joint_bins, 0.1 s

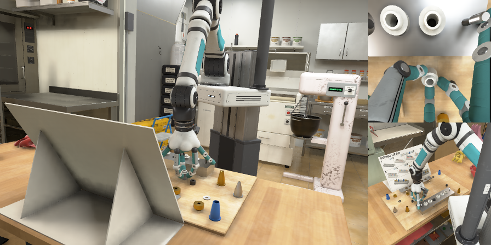R joints -45 49 99 3 38 -28, 423 372 35, -9 -5 -99, 33 94 -7, 24, tips 0 -19 147, 108 -35 134, 12 16 146, -12 16 146, -109 -35 133. Torso joints 821. Base. Camera 830 1071 361, -48 -85 -19, -87 48 6

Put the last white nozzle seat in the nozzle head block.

129 123 132 129 129 131 13 128 128 128 126 129 130 128 128 128 128 128 128 130 129 130 128 128 128 128
